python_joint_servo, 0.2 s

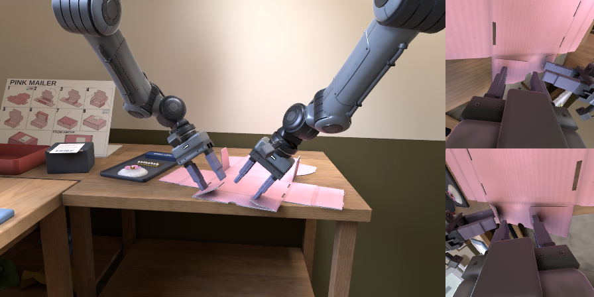R joints -28 2 -19 81 -31 -36 45, 154 20 841, 5 57 -82, -8 -82 -57, 51. L joints -24 6 2 80 -59 -40 41, 165 120 841, -5 -57 -82, -8 -82 57, 51. Torso joints 706. Base. Camera -635 -127 1130, 94 26 -24, 27 -96 2
right.servo_j([-0.481, 0.030, -0.336, 1.417, -0.541, -0.625, 0.784])
right.gripper.move(0.051)
left.servo_j([-0.427, 0.111, 0.035, 1.388, -1.037, -0.693, 0.718])
left.gripper.move(0.051)
torso.move(0.706)
base.move(0.000, 0.000, 0.000)

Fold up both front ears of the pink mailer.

right.servo_j([-0.523, 0.046, -0.361, 1.532, -0.482, -0.734, 0.793])
right.gripper.move(0.052)
left.servo_j([-0.477, 0.117, 0.029, 1.514, -1.020, -0.771, 0.766])
left.gripper.move(0.052)
